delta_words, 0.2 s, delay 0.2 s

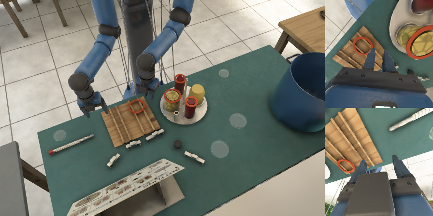R -311 912 583, 8 100 2, -98 8 -19, 77. L -69 899 671, 1 100 0, 91 -1 -41, 24. Base. Camera 1013, 0 83 55, 100 0 0

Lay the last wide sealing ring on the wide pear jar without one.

R left 92 down 21 near 35 tipleft 2 L left 33 down 57 near 11 ccw 5 tipleft 1 B500500500
